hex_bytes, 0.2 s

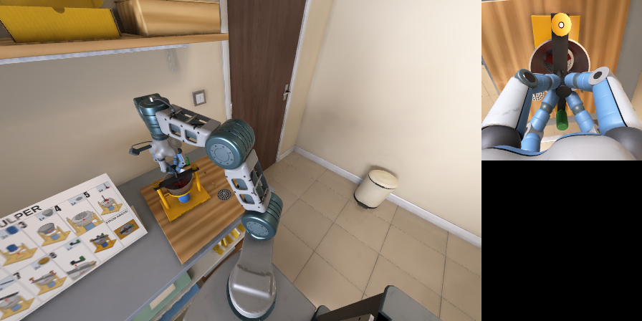R -277 455 479, -4 100 7, 11 -7 99, 18, tips 0 -16 158, 19 0 157, 0 21 157, -18 0 157. Base. Camera 701, 0 66 75, 100 0 0

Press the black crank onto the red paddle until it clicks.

7FD7FB834800800800FA68007E680082780081A80081980D7DA800818800800800
